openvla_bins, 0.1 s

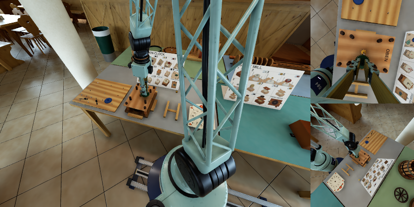R -76 -90 765, 0 64 77, 29 -74 61, 16. Base. Head -30 50. Camera 671, 0 -64 -77

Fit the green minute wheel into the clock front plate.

128 128 128 128 128 128 13 128 128 128 128 128
